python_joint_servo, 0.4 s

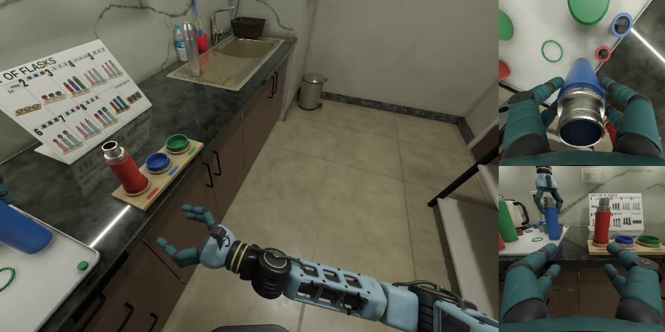R joints 20 28 -73 121 -32 -15 148, 340 153 937, 43 90 0, 90 -43 0, 69, tips 19 -42 131, 19 43 132, -19 42 131, -19 -43 132. L joints 64 102 -57 102 -84 96 12, 352 527 998, 0 0 -100, 99 16 0, 49, tips 19 32 131, 19 -33 131, -19 -34 131, -19 32 131. Torso joints 667. Base. Camera 131 0 1367, 68 -2 -74, -3 -100 0
right.servo_j([0.343, 0.491, -1.272, 2.105, -0.553, -0.264, 2.580])
right.gripper.move(0.069)
right.move_thumb(0.019, -0.042, 0.131)
right.move_index(0.019, 0.043, 0.132)
right.move_middle(-0.019, 0.042, 0.131)
right.move_ring(-0.019, -0.043, 0.132)
left.servo_j([1.115, 1.779, -0.992, 1.787, -1.458, 1.676, 0.201])
left.gripper.move(0.049)
left.move_thumb(0.019, 0.032, 0.131)
left.move_index(0.019, -0.033, 0.131)
left.move_middle(-0.019, -0.034, 0.131)
left.move_ring(-0.019, 0.032, 0.131)
torso.move(0.667)
base.move(0.000, 0.000, 0.000)

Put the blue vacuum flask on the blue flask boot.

right.move_middle(-0.019, 0.043, 0.132)
left.servo_j([1.122, 1.774, -0.973, 1.782, -1.456, 1.702, 0.202])
left.gripper.move(0.029)
left.move_thumb(0.019, 0.014, 0.126)
left.move_index(0.019, -0.006, 0.123)
left.move_middle(-0.019, -0.006, 0.123)
left.move_ring(-0.019, 0.004, 0.122)
